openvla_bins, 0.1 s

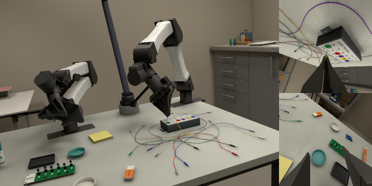R -225 81 855, 45 65 -62, -55 -34 -76, 75. L 106 80 957, 62 78 -13, 49 -25 84, 4. Camera 375, -11 -97 -23

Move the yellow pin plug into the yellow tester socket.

128 128 128 128 128 128 255 128 127 128 128 128 128 0
